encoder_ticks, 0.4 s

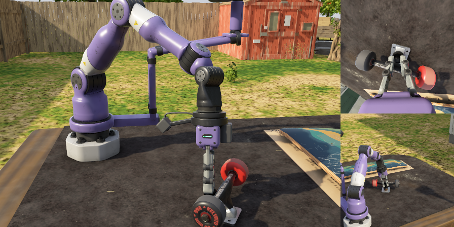R joints -46 36 88 14 47 -35, 317 256 58, 22 -2 -98, -91 35 -21, 14. Camera 833 111 371, -94 12 -30, 13 99 0
1528,2460,3046,2212,2584,1646,14

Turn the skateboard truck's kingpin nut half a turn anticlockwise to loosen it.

1527,2474,3069,2211,2550,1621,0
